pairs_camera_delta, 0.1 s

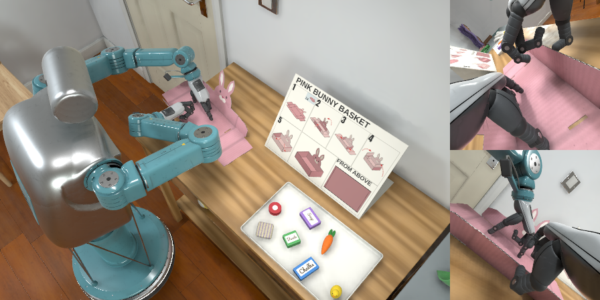R -144 -119 1566, 44 26 86, 69 -71 -14, 26, tips 16 19 106, 16 77 107, 6 44 75. L -87 -161 1640, 8 57 82, -59 -64 50, 71, tips 15 12 123, 15 -104 124, 6 -44 74. Base. Camera 1268, -8 -56 -83

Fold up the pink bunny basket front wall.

R: position x=+17 y=-7 z=+0 rotation rx=+0.1 ry=+0.1 rz=+0.0 grip=+1 thumb thumb_x=+0 thumb_y=+0 thumb_z=+0 index index_x=+0 index_y=+0 index_z=+1 middle middle_x=+0 middle_y=+0 middle_z=-1 | L: position x=-1 y=+8 z=+15 rotation rx=+0.6 ry=-0.9 rz=+0.6 grip=-15 thumb thumb_x=+1 thumb_y=-14 thumb_z=+4 index index_x=+2 index_y=+14 index_z=+3 middle middle_x=+0 middle_y=+0 middle_z=+0 | base forward=+0 left=+0 turn_left=+0.0
